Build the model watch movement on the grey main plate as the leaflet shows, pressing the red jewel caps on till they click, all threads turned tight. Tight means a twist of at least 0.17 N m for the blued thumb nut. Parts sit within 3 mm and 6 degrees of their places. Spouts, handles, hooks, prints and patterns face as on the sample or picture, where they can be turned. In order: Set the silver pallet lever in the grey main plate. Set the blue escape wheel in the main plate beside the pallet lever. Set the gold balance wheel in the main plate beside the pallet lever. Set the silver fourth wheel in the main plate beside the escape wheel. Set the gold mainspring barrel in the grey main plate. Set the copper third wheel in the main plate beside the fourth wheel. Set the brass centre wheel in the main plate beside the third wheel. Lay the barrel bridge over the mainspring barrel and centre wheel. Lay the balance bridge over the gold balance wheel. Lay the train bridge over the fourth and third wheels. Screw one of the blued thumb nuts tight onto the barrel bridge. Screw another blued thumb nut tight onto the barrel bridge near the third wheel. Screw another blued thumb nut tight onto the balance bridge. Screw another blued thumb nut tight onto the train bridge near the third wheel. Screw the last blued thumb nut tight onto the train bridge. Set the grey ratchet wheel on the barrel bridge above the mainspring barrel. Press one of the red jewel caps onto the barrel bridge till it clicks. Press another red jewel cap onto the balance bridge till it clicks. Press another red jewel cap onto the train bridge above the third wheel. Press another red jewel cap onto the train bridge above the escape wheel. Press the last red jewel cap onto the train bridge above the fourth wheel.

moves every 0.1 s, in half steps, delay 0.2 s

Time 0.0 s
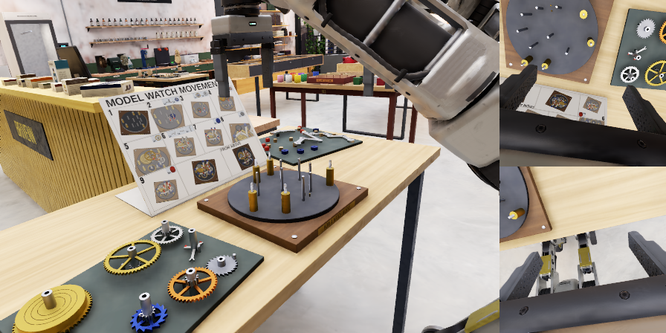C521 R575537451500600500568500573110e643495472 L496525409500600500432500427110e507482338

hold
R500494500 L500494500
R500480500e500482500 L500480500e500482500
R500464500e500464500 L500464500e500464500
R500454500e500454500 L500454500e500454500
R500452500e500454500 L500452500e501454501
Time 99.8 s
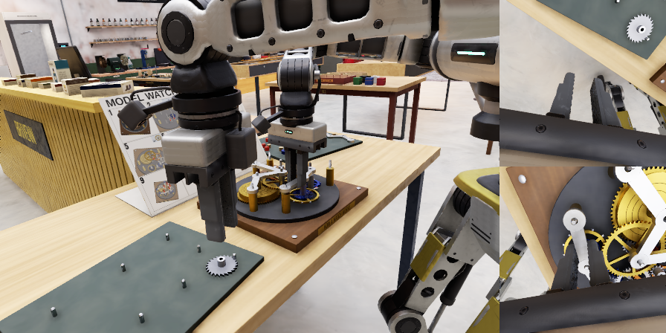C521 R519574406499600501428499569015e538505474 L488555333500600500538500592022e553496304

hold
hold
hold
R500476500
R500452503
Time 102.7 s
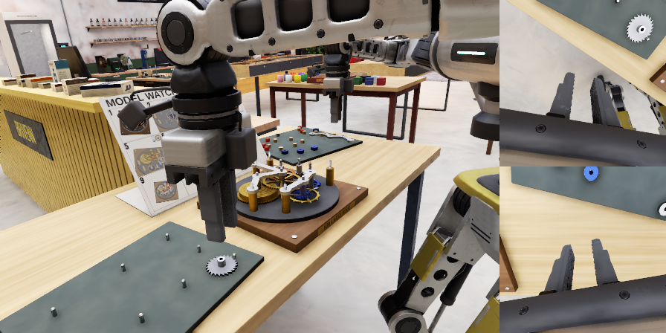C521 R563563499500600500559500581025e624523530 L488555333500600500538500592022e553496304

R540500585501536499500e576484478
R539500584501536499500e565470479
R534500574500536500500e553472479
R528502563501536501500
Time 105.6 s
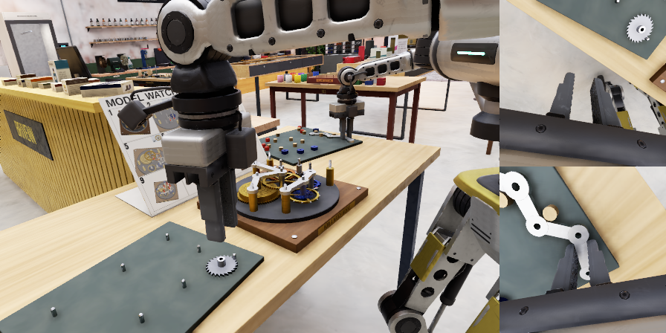C521 R579590534500600500598500522015e649521521 L488555333500600500538500592022e553496304

hold
R500476500
R500446500
R500418500e507498496
R500402500e506500497
R500406500e503496500
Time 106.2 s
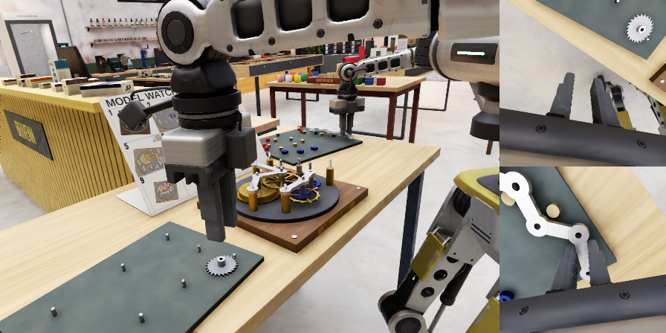C521 R579583534500600500598500522015e650520520 L488555333500600500538500592022e553496304

R500422500500506500500e497494503
R499454499501536499500e493498504
R500486500501568499500e494500503
R500500500500582500500
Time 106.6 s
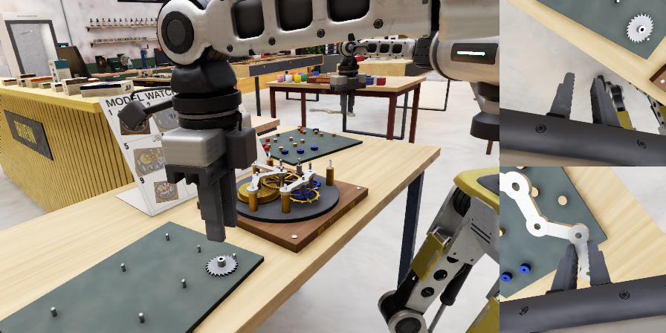C521 R579564534500600500599500517015e649520521 L488555333500600500538500592022e553495304

R500500500500584503500
R500500500501586501500e501502499
R500500500500586500500
R499500501500586500500e496504502
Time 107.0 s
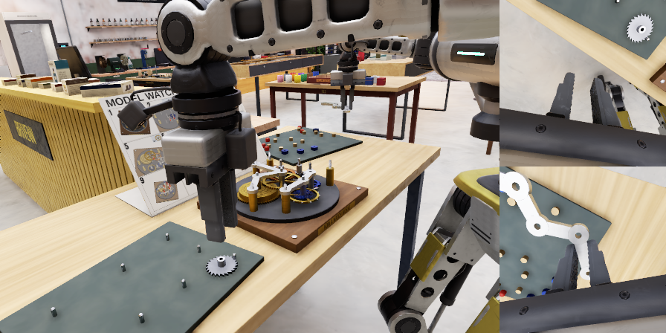C521 R579564534500600500587500450015e649519521 L488555333500600500538500592022e553496304

R497500497500582500500
R487498482500558500500
R472498462501534501500
R458500443501530501500
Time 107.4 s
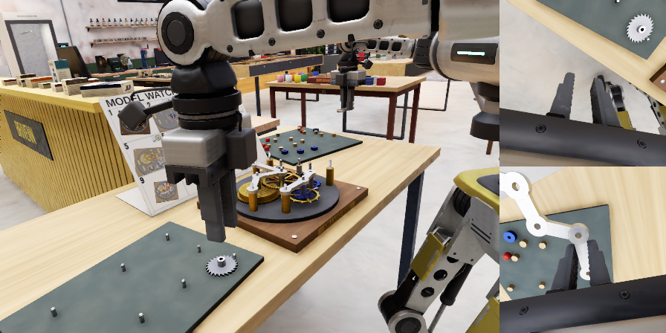C521 R579564533500600500550500413015e648519521 L488555333500600500538500592022e553496304

R447500430500534500500e451500525
R443500426499536499500
R443500426500536500500
R444500425500536500500
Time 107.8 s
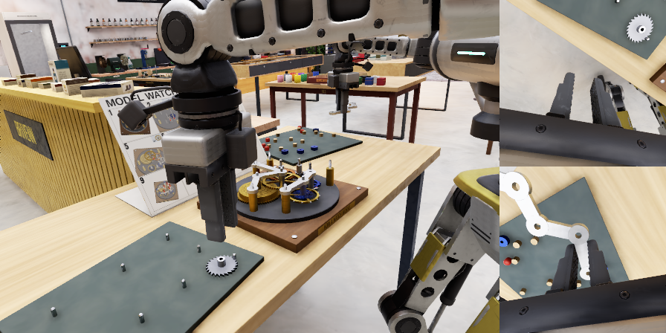C521 R569564521500600500528500404015e638519526 L488555333500600500538500592022e553496304

R444498425500536500500
R444498425500538500500
R444500425500538500500
R444500425500536500500
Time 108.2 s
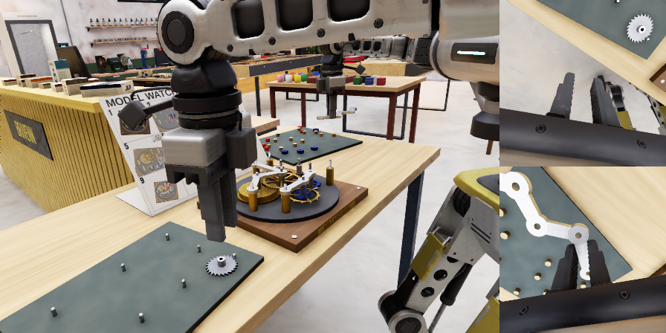C521 R555564502500600500497500400015e621515531 L488555333500600500538500592022e553496304

R443498426500536500500
R443498426499538501500
R443500426499538501500
R444500425500536500500e400486474
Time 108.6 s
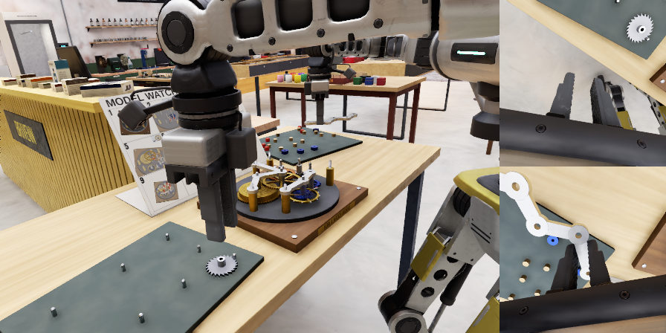C521 R544564488500600500474500403015e599513531 L488555333500600500538500592022e553496304

R444498425500536500500e402486467
R443498426500538500500e407488461
R443500426500538500500e411488454
R444498425500536500500
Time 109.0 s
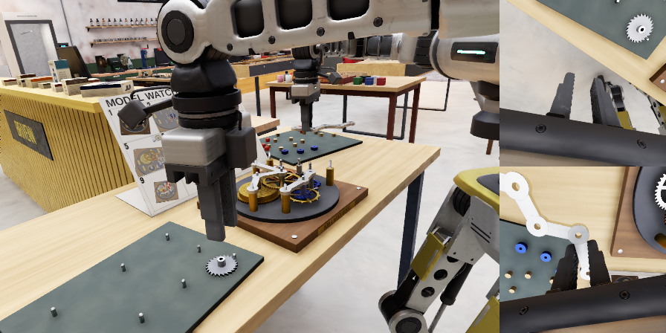C521 R532564472500600500449500414015e578511524 L488555333500600500538500592022e553496304

R446498426500536500500
R450500433500536500500
R458502443499534501500
R465502453499530501500
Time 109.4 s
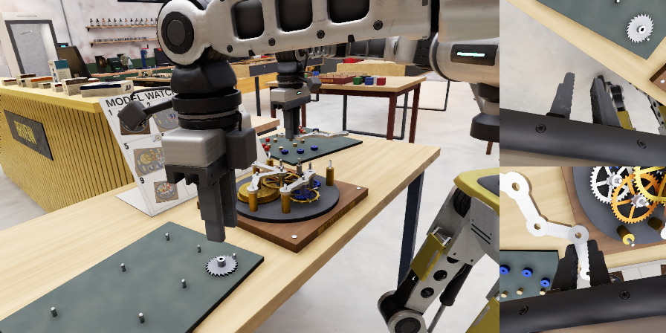C521 R520564456501600500427501432015e560509513 L488555333500600500538500592022e553496304

R469506460500528500500
R475516468500524500500
R480524475500518500500
R490516485500510500500
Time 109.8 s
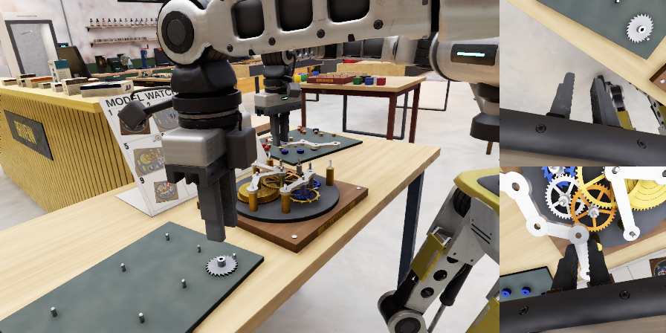C521 R512565446500600500413500450015e553509504 L488555333500600500538500592022e553496304

R497504494
hold
hold
R501506501
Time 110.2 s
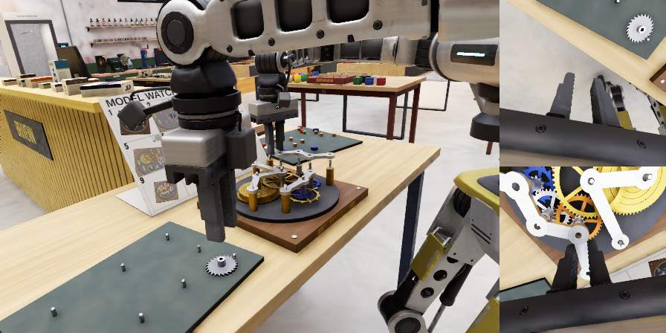C521 R510568443500600500410500456015e551510502 L488555333500600500538500592022e553496304

R503514500
R503518500
R500516500
hold
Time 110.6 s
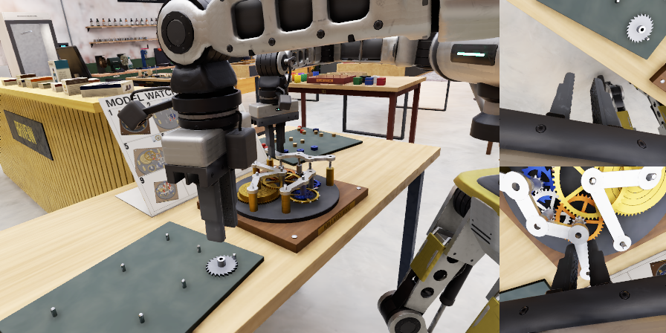C521 R511571443500600500410500455015e551511503 L488555333500600500538500592022e553496304

R500502500
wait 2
R500506500
R500512500
R500514500
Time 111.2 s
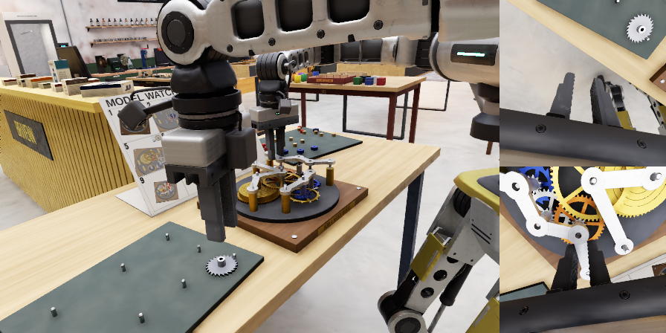C521 R511572443500600500410500455015e551512503 L488555333500600500538500592022e553496304

R500512500500500500510
R500508500
hold
hold
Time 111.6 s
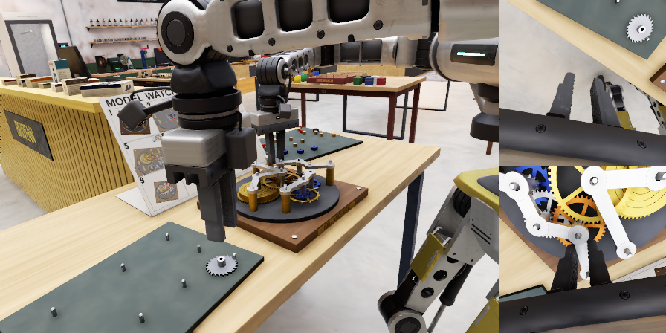C521 R510575443500600500410500455025e551513502 L488555333500600500538500592022e553496304

hold
hold
R500474500
R500450503500500500508
R503444520500496500500
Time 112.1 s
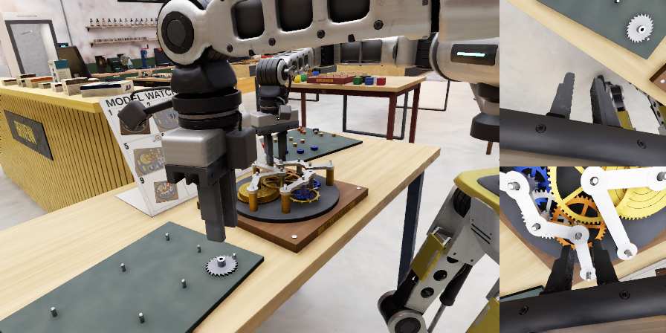C521 R510573443500600500410500455025e551513502 L488555333500600500538500592022e553496304

R508454541500488500500
R512472569500480500500
R515490592500472500500
R517500604500468500500e568500562
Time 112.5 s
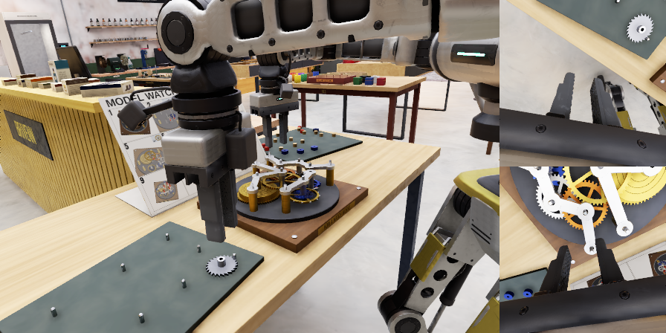C521 R512563452500600500414500448033e556509509 L488555333500600500538500592022e553496304

R518502609500468500500
R520500610500468500500
R520500610500466500500
R518502609501466499500
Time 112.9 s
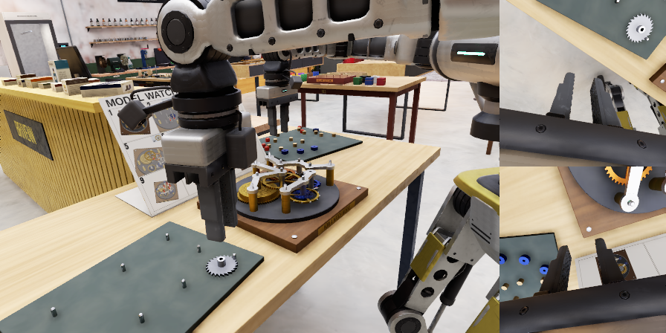C521 R516563475500600500429499429033e572510521 L488555333500600500538500592022e553496304

R518504603501466499500
R515512586500468500500
R510526568500468500500
R508556552501470501500
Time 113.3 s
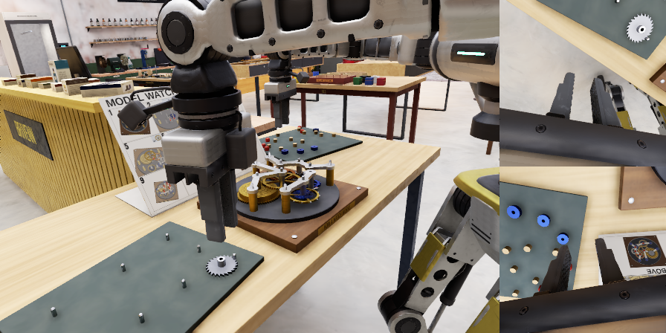C521 R520564497500600499449499414033e585512528 L488555333500600500538500592022e553496304

R507580539501474501500
R503578523501480499500
R502558507500486500500
R500530500500492500500
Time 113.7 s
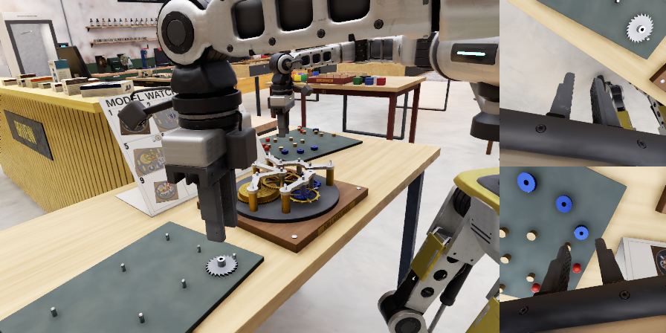C521 R521579505500600500466500406033e589515529 L488555333500600500538500592022e553496304

R500510500
hold
hold
R500518497
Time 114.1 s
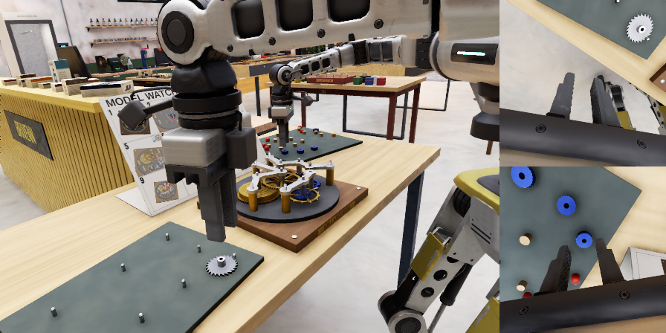C521 R521583506500600500470500405033e588516529 L488555333500600500538500592022e553496304

R501534496e493500499
R500536497
R499526499
hold
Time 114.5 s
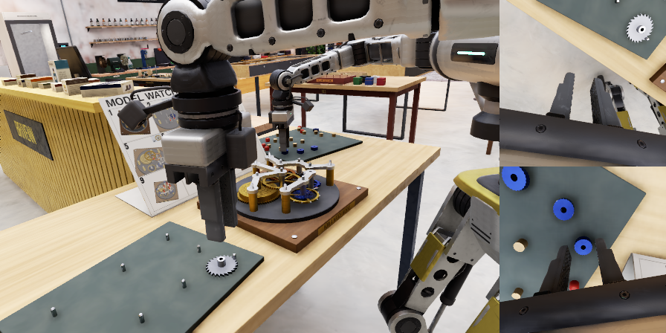C521 R521588505500600500470500405033e587516528 L488555333500600500538500592022e553496304

R500504500
hold
R500500500500500500468
hold
hold
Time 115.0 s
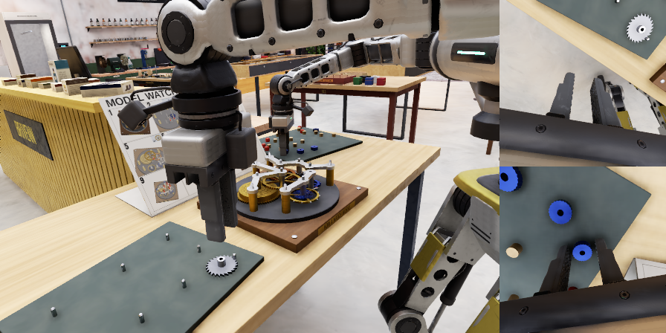C521 R521590505500600500470500405033e587517528 L488555333500600500538500592022e553496304

hold
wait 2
R500476500
R500448500
R498420493
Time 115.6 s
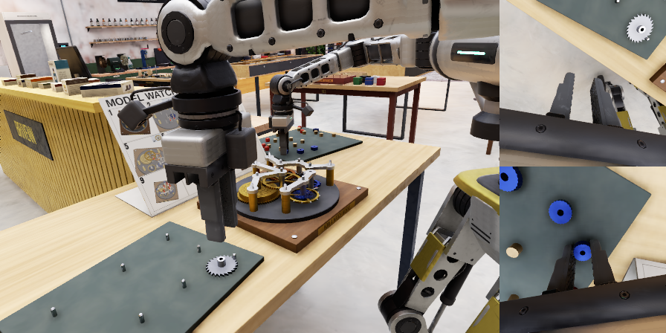C521 R521590505501600500470500405021e587516528 L488555333500600500538500592022e553496304

R497408483500500500500
R492416468
R488434455500498500500
R489460459500486500500
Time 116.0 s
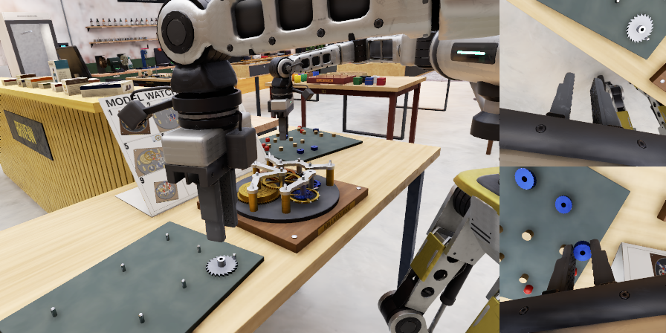C521 R521572502500600500469500405021e587513528 L488555333500600500538500592022e553496304

R494482472500474500500
R495492479500466500500
R492494476500464500500
R492494470500462500500e481488491
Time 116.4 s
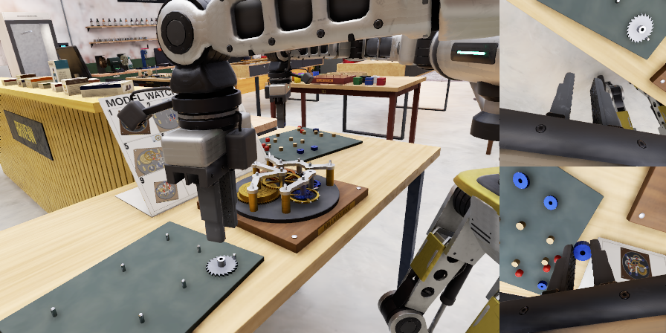C521 R519565494500600500486500401021e583512527 L488555333500600500538500592022e553496304

R492496465500462500500e479490491
R491496458500462500500
R488500452500464500500
R486500448500464500500
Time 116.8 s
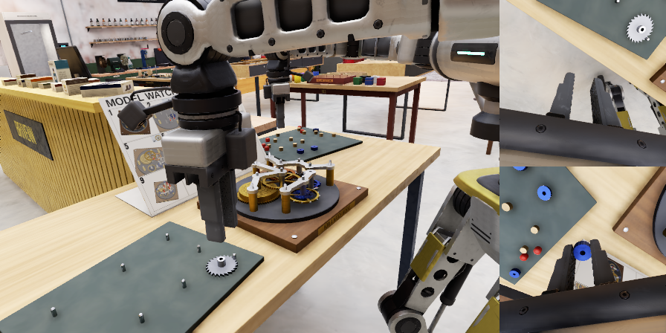C521 R517564488500600500511500401021e578511525 L488555333500600500538500592022e553496304

R486500448500462500500
R488500449499462499500
R486500448499464499500
R486500448500464500500
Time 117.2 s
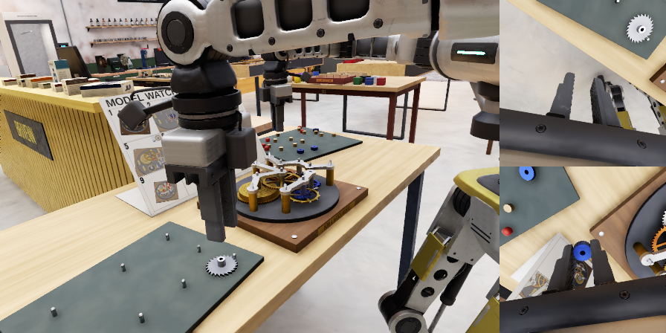C521 R514564475500600500541500409021e570511520 L488555333500600500538500592022e553496304

R487500447499462501500
R487500447499462501500
R486500448500464500500
R486500448500464500500e464488465
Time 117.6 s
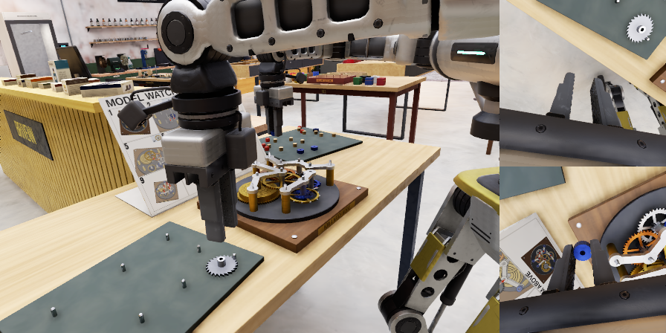C521 R511564465500600500563500422021e562510514 L488555333500600500538500592022e553496304

R488500449500462500500e467488465
R488498449499462501500e470500468
R486498448499464501500e468500464
R486500448500464500500e468498461
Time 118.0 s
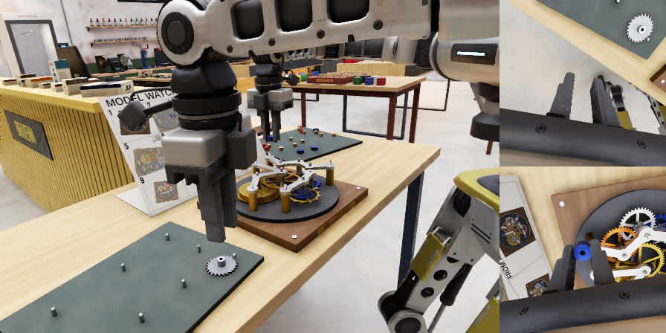C521 R508564454500600500582500443021e555509507 L488555333500600500538500592022e553496304

R487500447500462500500
R487500447500462500500
R486500448499464501500
R486500448499464501500
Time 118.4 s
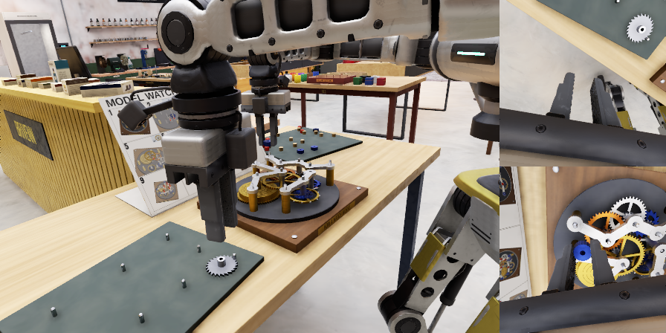C521 R505564442500600500595500468021e548509499 L488555333500600500538500592022e553496304

R488500449500462500500
R488500449500462500500
R486500448500464500500
R487500447500464500500
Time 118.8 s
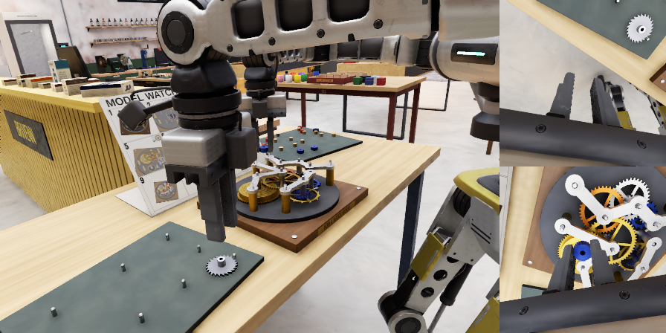C521 R502564431500600500600500496021e543509489 L488555333500600500538500592022e553496304

R487500447499462501500
R486500448499462501500
R488500449500464500500
R491500458500464500500
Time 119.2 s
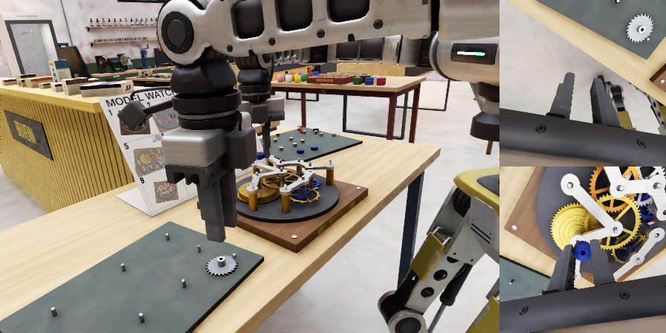C521 R499564420500600500597500524021e539510479 L488555333500600500538500592022e553496304

R492500465499462501500
R492502468499462501500
R491506466501464501500
R489514465501472501500
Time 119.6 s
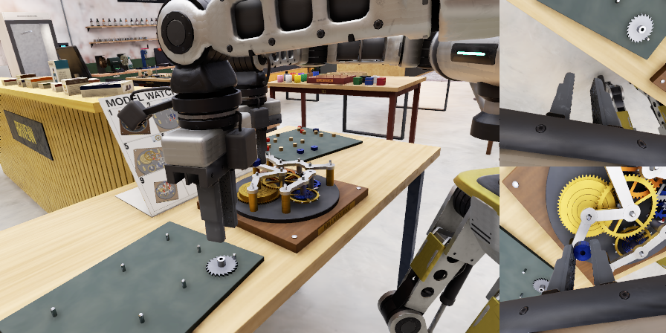C521 R497564411500600499587500550021e537510470 L488555333500600500538500592022e553496304

R491520466500482500500
R494514480500490500500
R498506493
hold
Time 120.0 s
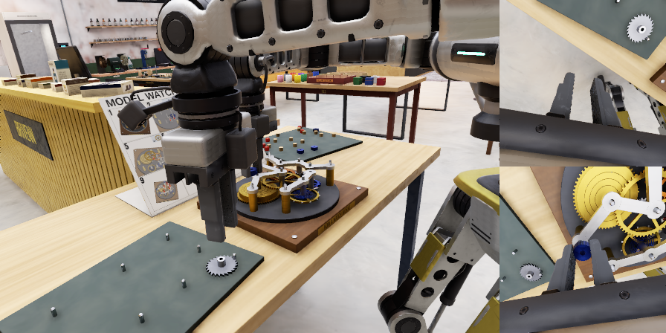C521 R495567403500600500576500565021e536512463 L488555333500600500538500592022e553496304

hold
R500508500
R501514501
R501516501
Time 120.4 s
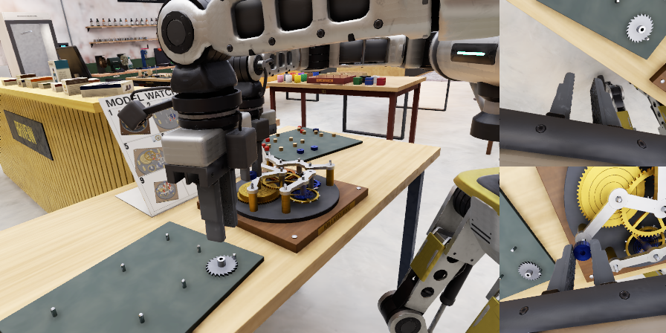C521 R495568403500600500575500566021e536512463 L488555333500600500538500592022e553496304

R500514500
hold
R500504500
hold
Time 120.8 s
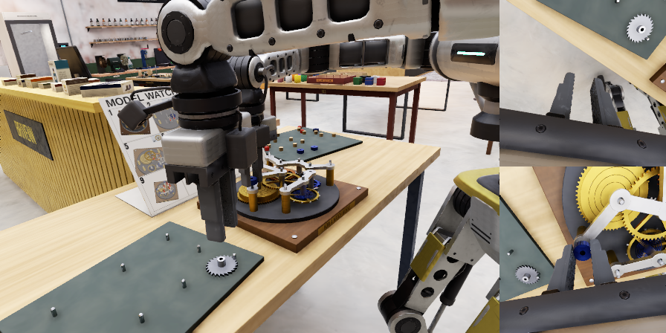C521 R495571403500600500576500566021e536514463 L488555333500600500538500592022e553496304

hold
R500504500
R500506500500508500500
R500506500500546500500
R500502500500586500500
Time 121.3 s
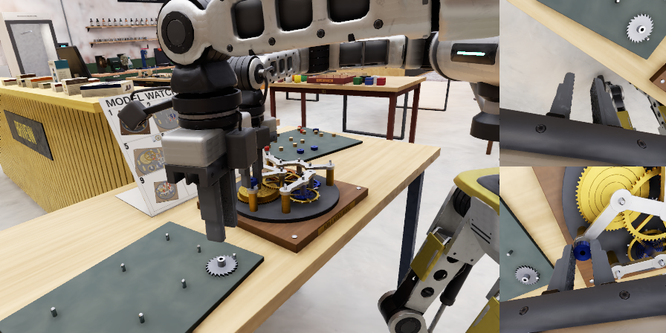C521 R495571403500600500576500565021e536514463 L488555333500600500538500592022e553496304

R500502500500606500500
R500502500500610500500
R500502500500612500500
R500502500500612500500
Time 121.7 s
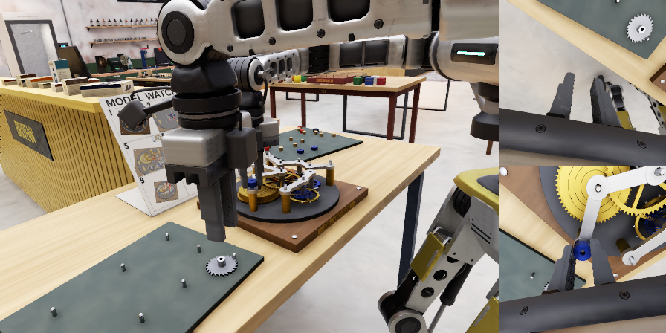C521 R495572403500600500600500497021e536514463 L488555333500600500538500592022e553496304

R500502500500612500500
R500502500500610500500
R500502500500610500500e500496500
R500502500500612500500
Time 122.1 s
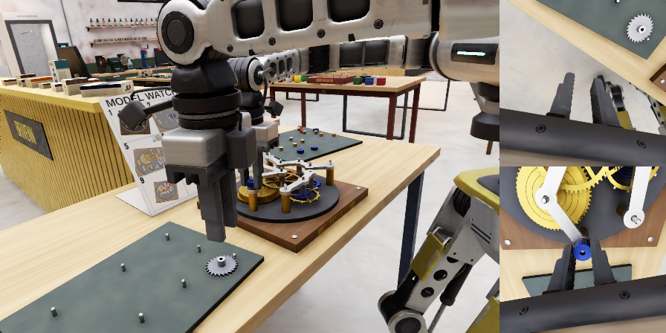C521 R495572403500600500573500431021e536514463 L488555333500600500538500592022e553496304

R500502500500612500500
R500502500500612500500
R500502500500612500500
R500502500500610500500
